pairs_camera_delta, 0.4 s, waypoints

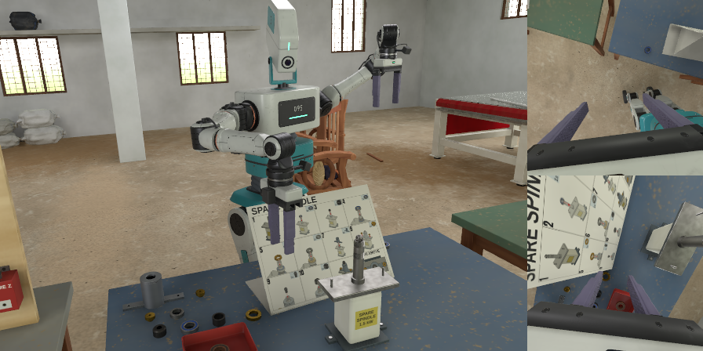R 47 177 1071, 4 96 28, 49 23 -84, 58. L 484 -290 1635, 4 96 28, -74 22 -64, 128. Base. Camera 689, -4 -96 -29

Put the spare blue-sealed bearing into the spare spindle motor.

R: position x=-1 y=+2 z=-1 rotation rx=+0.1 ry=+0.0 rz=-0.1 | L: position x=+1 y=+2 z=-2 rotation rx=+0.2 ry=+0.0 rz=+0.1 | base forward=-23 left=+0 turn_left=+2.2
